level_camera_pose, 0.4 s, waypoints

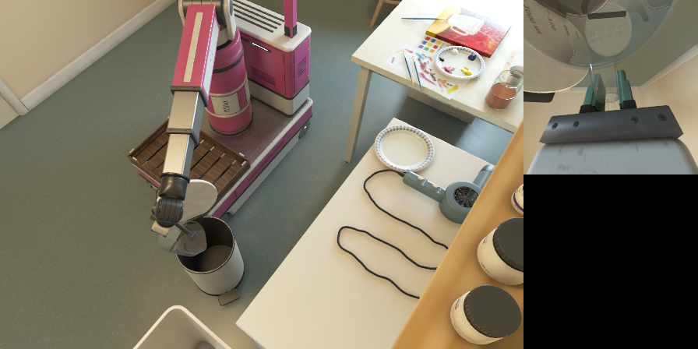R -431 1171 539, -40 91 15, -34 1 -94, 22. Camera 1792, -7 85 53, 100 8 0
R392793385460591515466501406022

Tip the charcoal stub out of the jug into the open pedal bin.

R391796386449585514475500403000
